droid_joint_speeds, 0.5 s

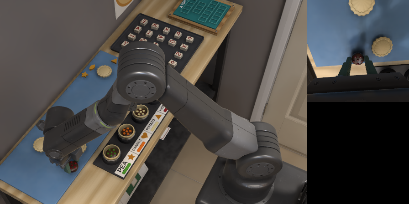R joints -28 50 82 0 47 29, 560 194 35, 0 0 -100, -1 -100 0, 35. Torso joints 508. Base. Camera 13 663 1226, 29 -54 -79, -88 -48 0

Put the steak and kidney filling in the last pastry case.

[0.00, -0.06, 0.00, 0.00, 0.06, 0.00, 0.70, 0.000, 0.000, 0.000, 0.000]
